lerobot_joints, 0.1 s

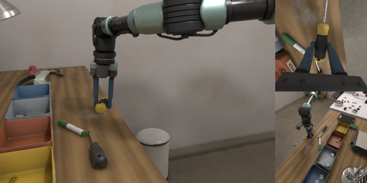R joints 9 86 96 66 95 80 36, 473 -363 972, 7 -3 -100, -93 36 -8, 33. Torso joints 660. Camera 618 420 1262, -30 -90 -30, -95 32 0
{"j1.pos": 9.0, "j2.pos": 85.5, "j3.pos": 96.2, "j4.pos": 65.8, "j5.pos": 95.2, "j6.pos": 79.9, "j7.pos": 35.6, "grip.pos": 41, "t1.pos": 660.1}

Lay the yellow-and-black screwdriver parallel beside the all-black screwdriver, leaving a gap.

{"j1.pos": -2.1, "j2.pos": 86.2, "j3.pos": 96.8, "j4.pos": 79.4, "j5.pos": 96.1, "j6.pos": 80.7, "j7.pos": 27.5, "grip.pos": 0, "t1.pos": 659.8}
